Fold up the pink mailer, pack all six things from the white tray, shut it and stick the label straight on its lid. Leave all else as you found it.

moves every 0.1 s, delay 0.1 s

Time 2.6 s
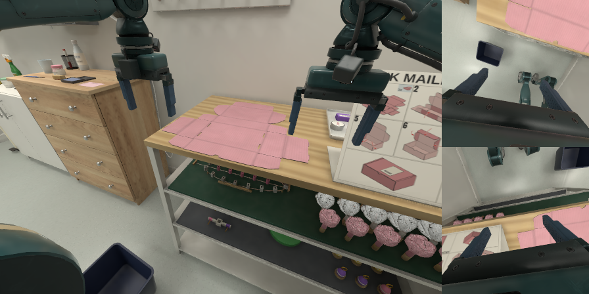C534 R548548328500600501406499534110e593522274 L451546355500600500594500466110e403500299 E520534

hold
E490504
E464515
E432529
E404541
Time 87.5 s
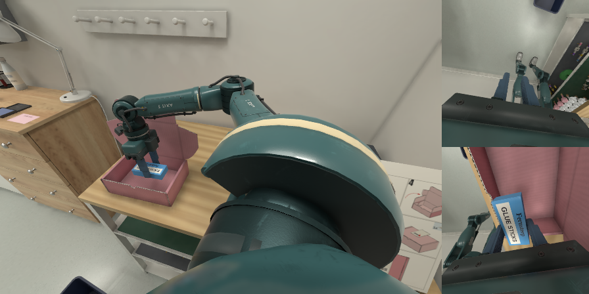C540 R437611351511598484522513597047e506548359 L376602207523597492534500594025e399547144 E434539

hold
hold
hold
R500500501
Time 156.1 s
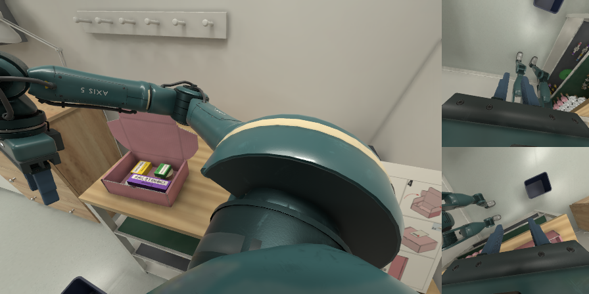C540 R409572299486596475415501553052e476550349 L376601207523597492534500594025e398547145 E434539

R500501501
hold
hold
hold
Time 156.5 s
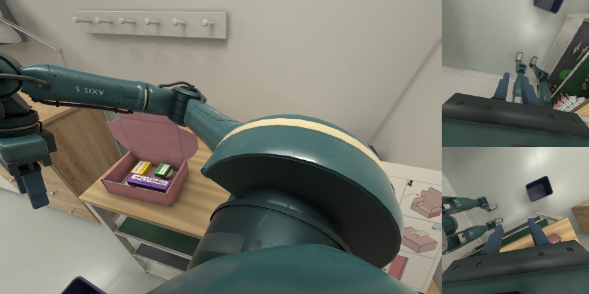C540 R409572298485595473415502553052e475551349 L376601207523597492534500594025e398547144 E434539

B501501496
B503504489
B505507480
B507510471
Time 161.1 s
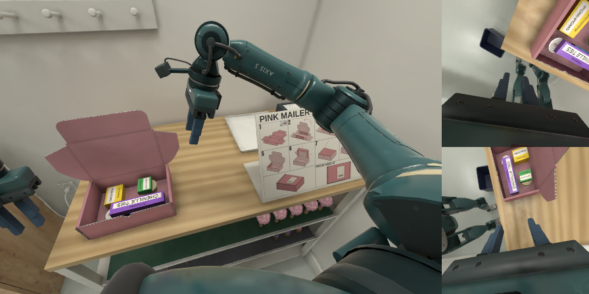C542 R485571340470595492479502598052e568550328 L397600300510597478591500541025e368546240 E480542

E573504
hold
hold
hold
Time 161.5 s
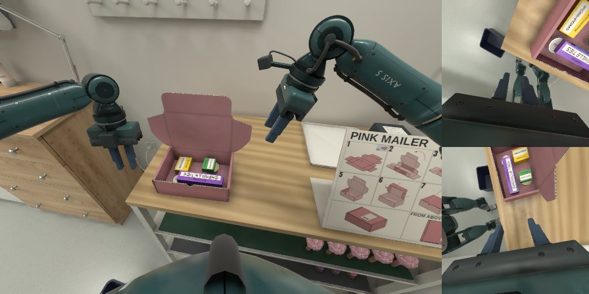C544 R528570336469595503517502599052e600549294 L431599332501597476600500505025e382545287 E502543

hold
hold
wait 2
R496507527501499500478 L507502511502514495505
R492515555503499500500 L514504521505527491500
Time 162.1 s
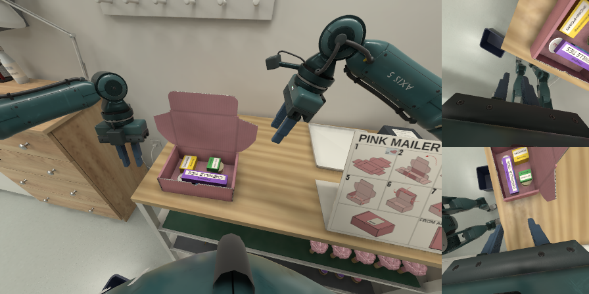C544 R530570335469595504519502598052e601549292 L433599333501597476600500503025e383545290 E503543

R489520569503498499500 L516500526506534489500
R490518565503498499500 L512493524507534490500
R493510540 L509485521508534490500
R498503515 L507481520508534490500
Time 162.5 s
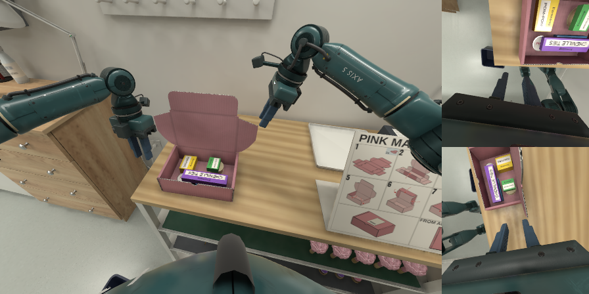C544 R526577360470595506516499599030e587549301 L439599342505598482591488460030e388546294 E503543

L504478521508534490500e506491506
L502476523508534490500
L499476527509533490500
L498477529510533489500
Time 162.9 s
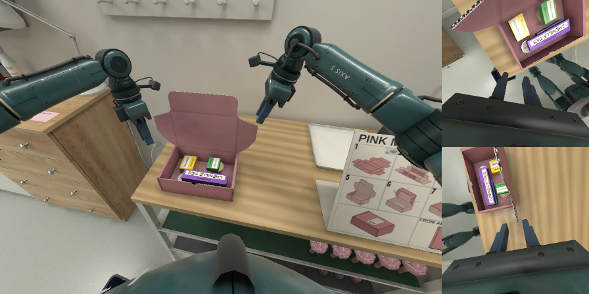C544 R525578364470595507516498599030e584548302 L440590351513599489558483420030e390544296 E503543

L497479534511533489500
L495482538511533490500
L494489542511530491500
L494495544511527492500
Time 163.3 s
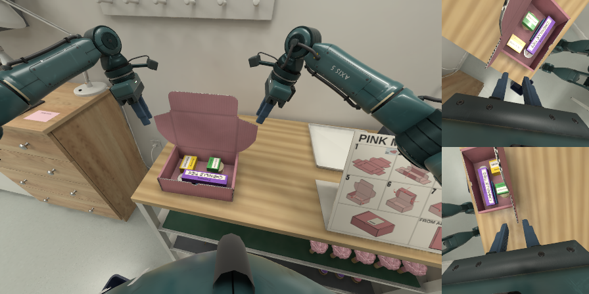C544 R525578364470595507516498599030e584548302 L439581366524597494512491401030e396542301 E503543

L495498535509520494500
L498499517505510497500
hold
hold
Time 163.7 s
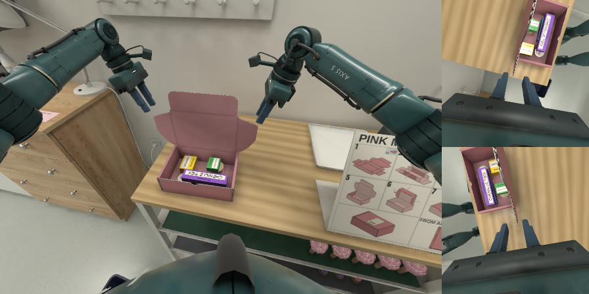C544 R525578364470595507516498599030e584548302 L437579379532595496483502401030e408540307 E503543

hold
R497508500 L502509499500499501500
R494515500 L504516498500497501500
R493520501 L505520498
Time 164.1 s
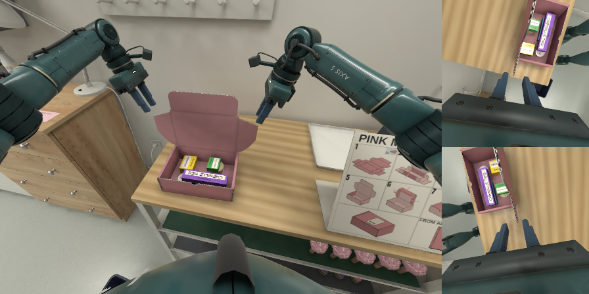C544 R525579364470595507516498599030e584549302 L437580379531595497484502401030e408540307 E503543

R493519501 L506519499e496506498
R494519501 L507519500
R495517501 L506516500
R497511501 L503510500
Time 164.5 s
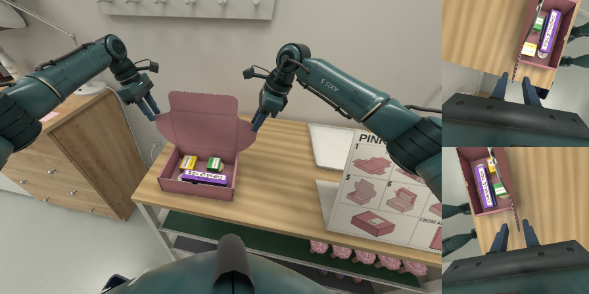C544 R522586364470595507516498599030e583552302 L440588378531595498486502401030e406544306 E503543

L501504500
hold
hold
hold
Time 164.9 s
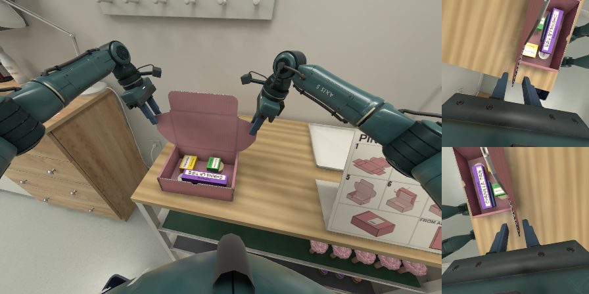C544 R521589364470595507516498599030e582554302 L441591378531595498486502401030e406545306 E503543

hold
hold
L499499500
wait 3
R500500500500501500497 L500500500500499500497
hold
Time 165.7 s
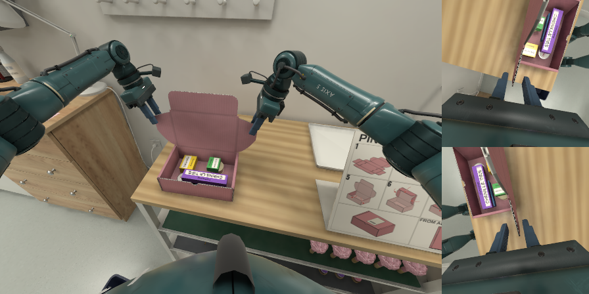C544 R521589364470595507516498599030e582554302 L441591378531595498486502401030e406545306 E503543

R500500500500500500500 L500500500500500500497
R500500500500500500497
L501500500500500500497
R500500500500500500497
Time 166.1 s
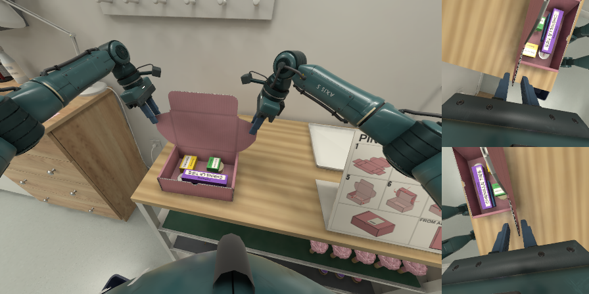C544 R521589364470595507517498599024e582554302 L441591378531595498486502401024e406545306 E503543

L500500500500500500497
R500500500500500500497
L500500500500500500497
R500500500500500500497
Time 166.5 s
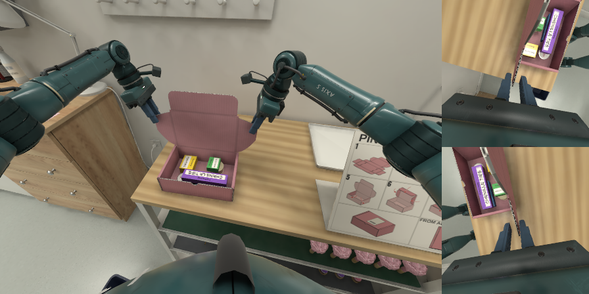C544 R521589364470595507517498599018e582554302 L441591378531595498486502401018e406545306 E503543

L500500500500500500497
R500500500500500500497
L500500500500500500497
R500500500500500500497 L500500500
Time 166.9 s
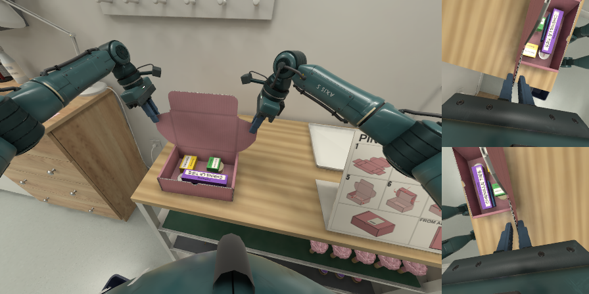C544 R521589364470595507517498599012e582554302 L441591378531595498486502401012e406545306 E503543

L500500500500500500497
R500500500500500500497
L500500500500500500497
hold
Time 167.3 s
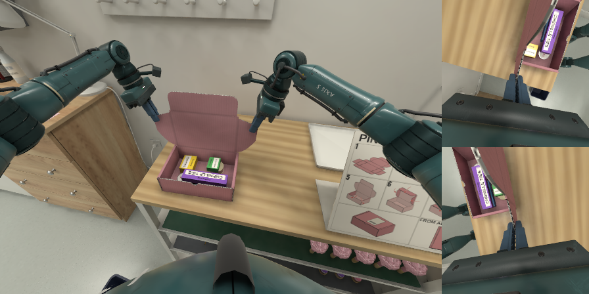C544 R521589364470595507517498599003e582554302 L441591378531595498486502401003e406545306 E503543

R499500498500506500500 L500500498500494499500
R498500493501517500500 L499500493500483499507
R496501489501525500500 L500500489500475499500
R495501488501527501500 L501500488500472499500
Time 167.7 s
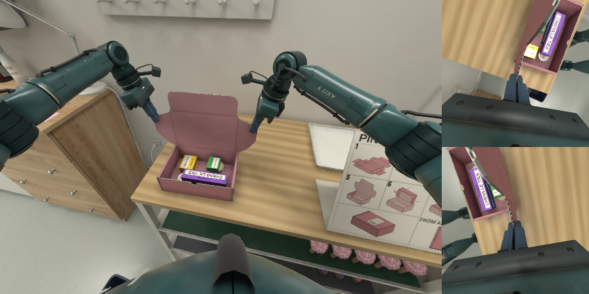C544 R521589363471595511528498596003e584554301 L441591377531595501497502400002e402546304 E503543

R494501489500528501500 L502500488500472499507
R492501490500528500500 L503500488500472500500
R491501490500528499500 L504500488499472500500
R490501491499529499500 L505501489498472501500e490496492
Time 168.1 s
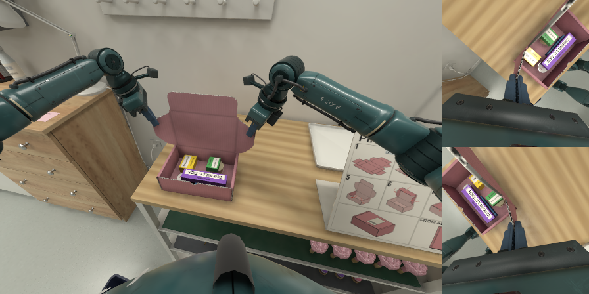C544 R518589359477595522563497578003e587555300 L441591372529595514536503407002e392548297 E503543

R490501492498528500500 L507501490498472501500e493494494
R489501493498528500500 L508501491498472501500
R488501494498528499500 L508501491497472500500
R488501495498528499500 L509501492497473500500
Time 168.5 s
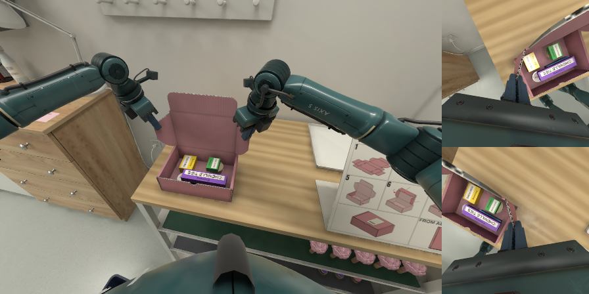C544 R515590356486595528586498551003e584556301 L444592368521595523566503425002e388546294 E503543

R488501497498528500500 L510501493497472500500
R488501498498528500500 L510501494497472500500
R488501499498528501500 L510502495496473499500
R487501500498528501500 L510502496496473499507
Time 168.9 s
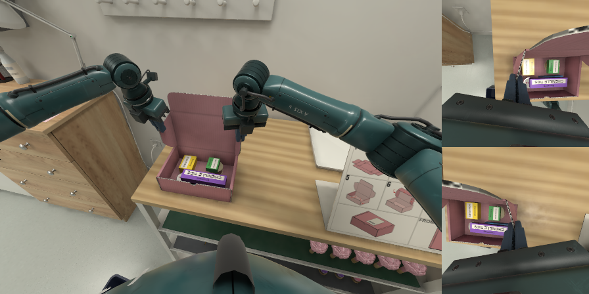C544 R510590354499596528600499507003e575555304 L448592365510596527592502462002e390546296 E503543

R489504497502522500500 L508504493501478498500
R493508489510511499500 L501509488510488497500e484503487
R496512483516502498500 L497513483517496496500
R497515482516499497500 L495516482519499496500
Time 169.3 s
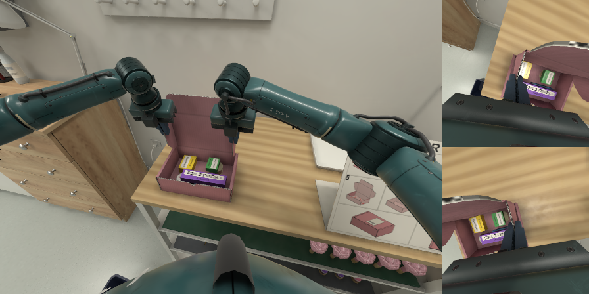C544 R505591352507594532597501476003e569556306 L451593361504594534599500490002e390547296 E503543

R497517483515500497500 L496517484518500497500
R497518484515500498500e506505497 L496519485517500497500
R498520485515499498500e504498499 L496521486517500497500
R499521487515499497500e500495501 L496522487518500497500
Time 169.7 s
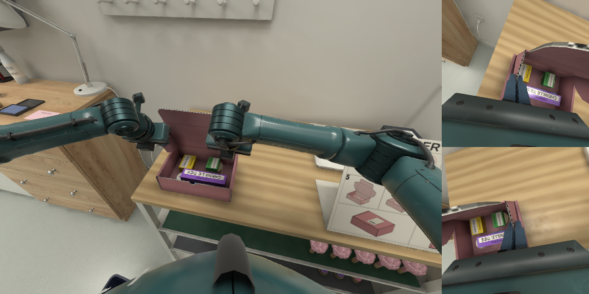C544 R504597344510583554597503477003e573560304 L450598354509581559599497489003e380551285 E503543

R499522489515500497500e496497502 L497523489518499497500
R499523491515500498500e491497503 L497523491518499497500
R500518493512500499500e492499502 L498518493514500498500
R501510497e496499501 L499510497
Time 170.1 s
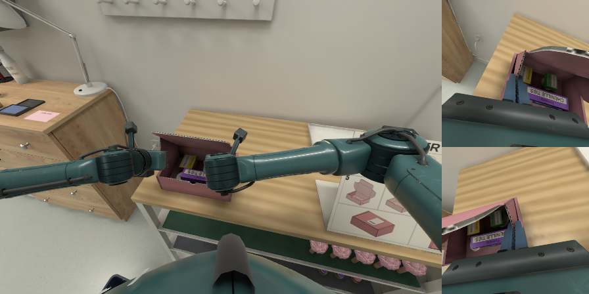C544 R503604340512570570598505478003e571559305 L449606350512563576599495489003e375559276 E503543

R501503500501500500500e499500500
L500501500499499500500
R500501501
hold
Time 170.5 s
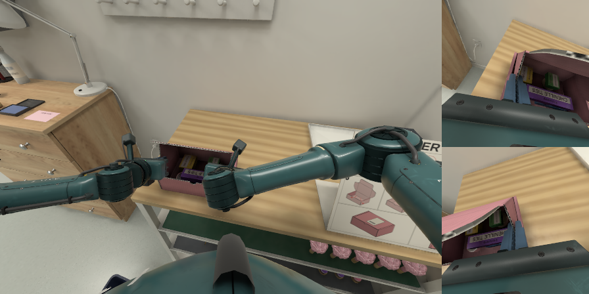C544 R503608338513564576598505479003e569558305 L449609348513556582599495488002e374561274 E503543

L500501501499500500540
L500501501500500500540
L499501501500500500540
L500500500500500500540
L500500500499500500540
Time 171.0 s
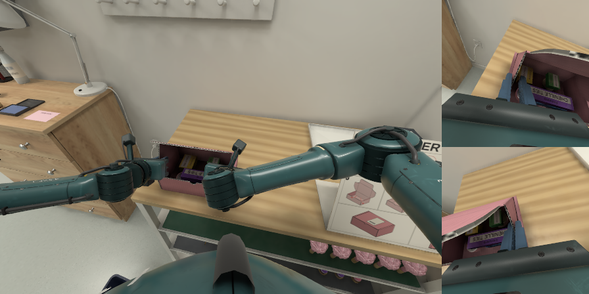C544 R503608338513564576598505479003e569558305 L449610348513556582599495488020e374561274 E503543

L501500500500500500540
L500500501500500500540
L500500500500500500540
L500500500500500500540
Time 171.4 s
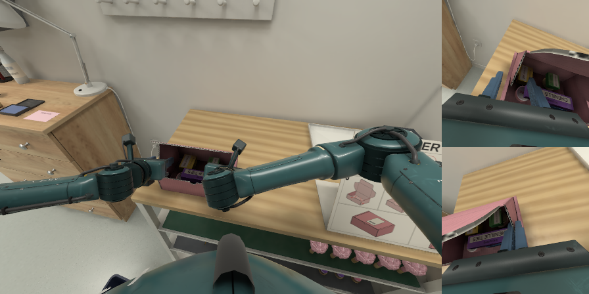C544 R503608338513564576598505479003e569558305 L449610348513556582599495488056e374561274 E503543

L501500500500500500535
hold
hold
hold
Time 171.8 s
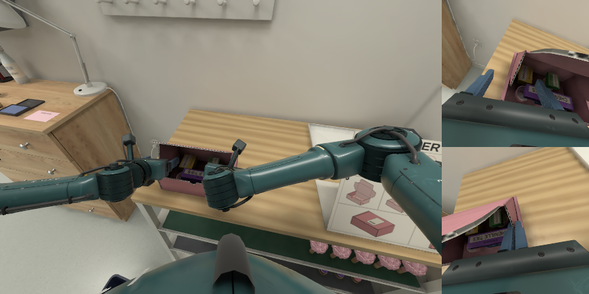C544 R503608338513564576598505479003e569558305 L449610348513556582599495488092e375561274 E503543

hold
L499498498
L498495493500501501500
L497489486499501502500
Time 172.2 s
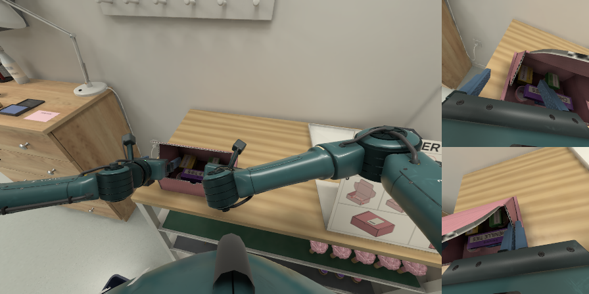C544 R503608338513564576598505479003e569558305 L449609348513556582599495488100e374561274 E503543

L495482480498502503500
L484479480492506507500
L465483485485512515500
L455485490481518520500
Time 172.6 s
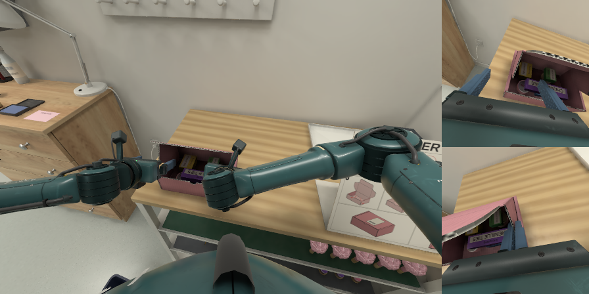C544 R503608338513564576598505479003e569558305 L445603341513561578599500484100e370555268 E503543

L456484493479521521500
L466482496478523519500
L480481500477525516500
L494479505477527513500
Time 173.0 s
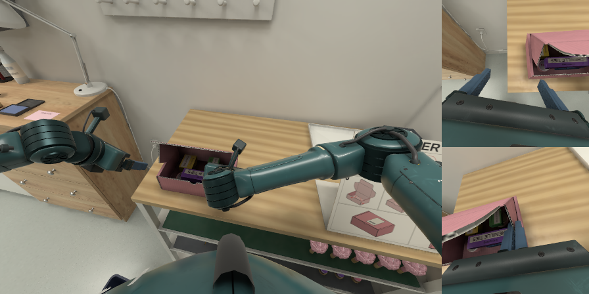C544 R503608338513564576598505479003e569559305 L428596337511584554587518454100e365545259 E503543

L503477507476529511500
Re501499500 L506476508476529511500e524488549
L507476508476529510500e530485551
L510476508477530509500
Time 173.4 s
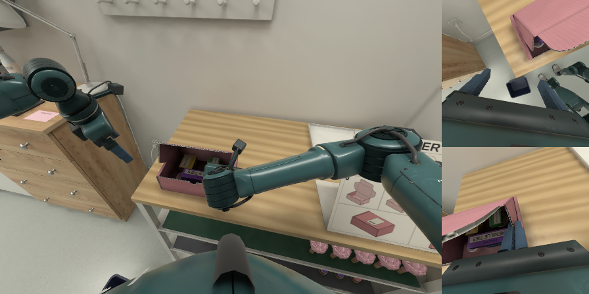C544 R503608338513564576598505479003e569558305 L427586339511598518558508419100e372541274 E503543

L516478508478530508500
L526483507479531505500e545482544
L542491506480531501500e552476541
L554498504482528498500e557477537
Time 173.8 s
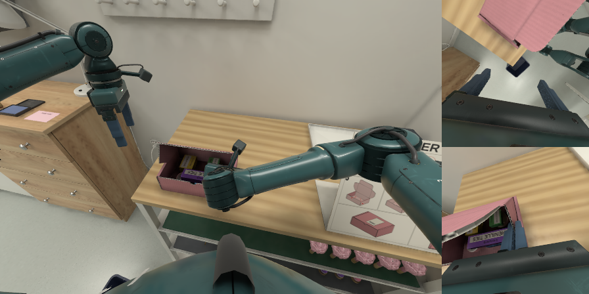C544 R503608338513564576598505479003e569559305 L432578342501599486524486404100e388535294 E503543

L560504501484522497500e559480531
L560509497487514498500e556492525
L559512493491507500500e551503520
L558516490493502501500e547511516
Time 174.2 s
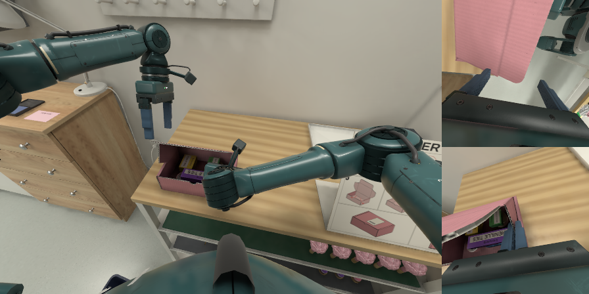C544 R503608338513564576598505479003e569558305 L458578343494592460486460409100e412527308 E503543

L558516489493500501500e546513511
L550514491494499500500e543512509
L528508495
L508503499499500500500
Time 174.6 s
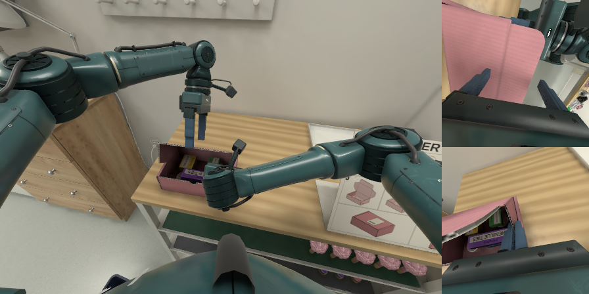C544 R503608338513564576598505479003e569558305 L481584339491587451485450414100e432532313 E503543

hold
hold
L500500500
R499501500500501501527
R497501499500502501500e494497502
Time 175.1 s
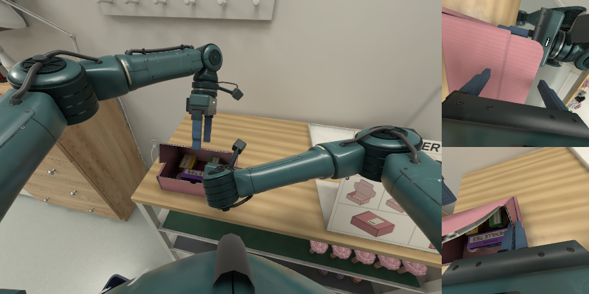C544 R503608338513564576598505479003e569558305 L483585339491586450485450415100e434533313 E503543

R495499497499502500500e491494503
R496494493499500499500e492490503
R497488488499499499500e494483504
R497480482497498499500e493472505
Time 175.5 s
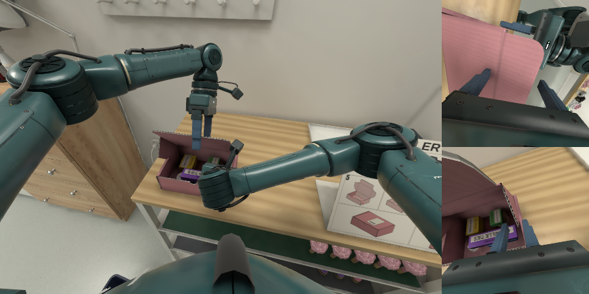C544 R502608337515565575597505477030e567556306 L483585339492586451485450415100e434532313 E503543

R505480481495501504500e506467503 L499502498
R526493487493506515500e539482493 L498507495
R541507497491512525500e567502481 L497512493500501500500
R539513508488515529500e571513473 L497515492
